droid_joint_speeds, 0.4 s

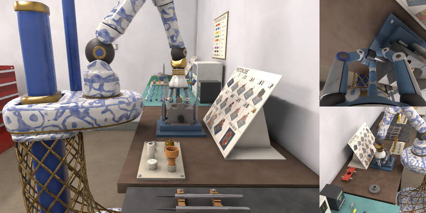R joints 2 30 18 127 -28 29 143, 401 64 77, -3 -8 -100, -25 -97 9, 20, tips 0 -21 146, 15 8 146, -14 8 146. Torso joints 571. Base. Camera 79 -943 337, 22 95 -24, 97 -23 -1

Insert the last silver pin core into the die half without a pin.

[0.04, -0.01, -0.01, 0.03, -0.01, -0.03, -0.04, 0.96, 0.000, 0.000, 0.000, 0.000, 0.000, 0.000, 0.000, 0.000, 0.000, 0.000, 0.000, 0.000, 0.000]
